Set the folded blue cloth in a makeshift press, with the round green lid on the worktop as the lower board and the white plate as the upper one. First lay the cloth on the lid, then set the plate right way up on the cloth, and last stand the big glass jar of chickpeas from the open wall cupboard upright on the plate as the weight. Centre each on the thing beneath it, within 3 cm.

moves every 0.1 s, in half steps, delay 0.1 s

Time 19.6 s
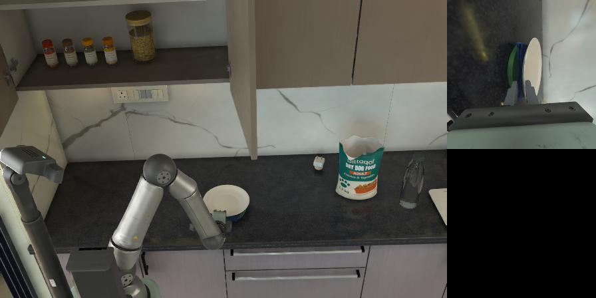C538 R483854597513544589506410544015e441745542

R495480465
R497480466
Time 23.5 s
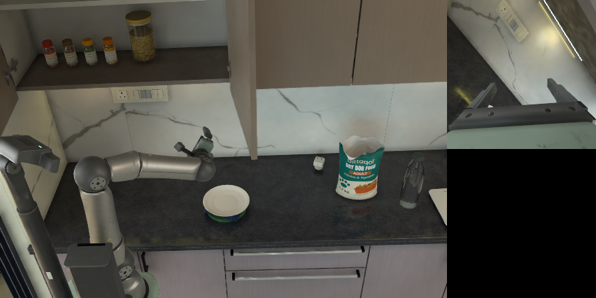C538 R463769611485525596556423530109e401722513

R470398525503498528500
R470400527501496527500
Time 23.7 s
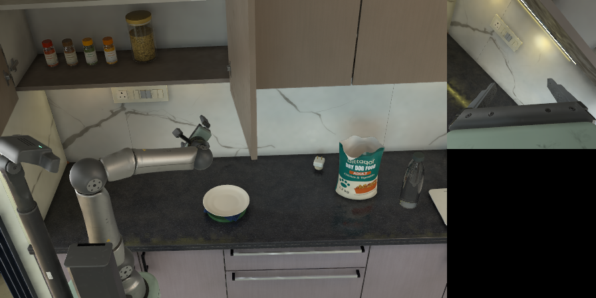C538 R460758614481523596564429529109e398722511

R469400529501496527500
R469402531501498527500
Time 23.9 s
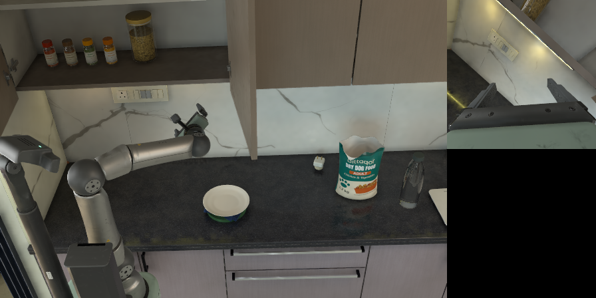C538 R456744618477520595572438531109e397722509

R464404534499498527500
R463406538497498528500
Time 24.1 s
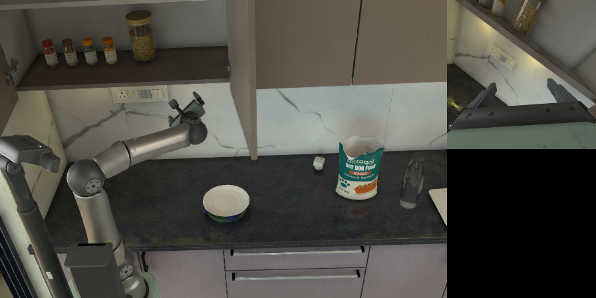C538 R453736621475519595576443531109e396722509

R461412545497498528500
R457416553496498530500
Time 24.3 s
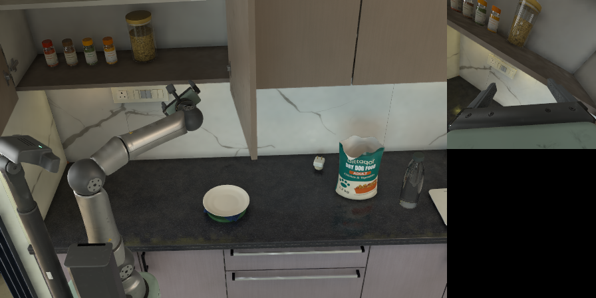C538 R449725625472518594582452533109e397722510

R454420556494500531500
R453426560492500531500
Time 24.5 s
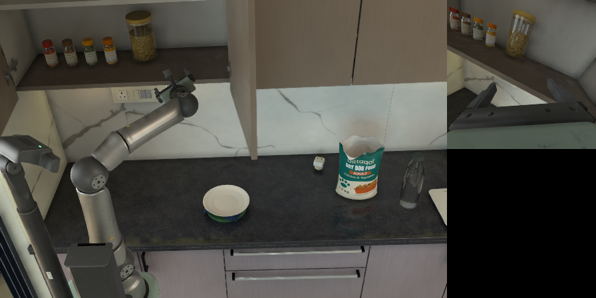C538 R442714633469516594587466535109e399722513

R452432564492500529500
R449436567492502529500
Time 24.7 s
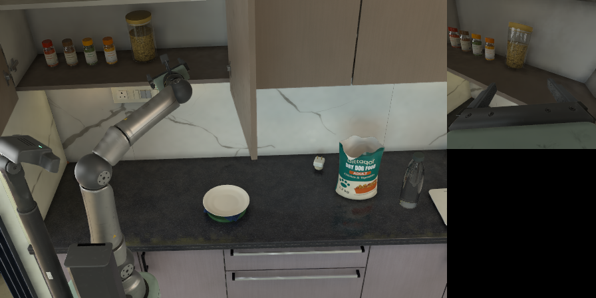C538 R437706640467516593591477536109e402722517

R447442573493502527500
R450450578493502525500
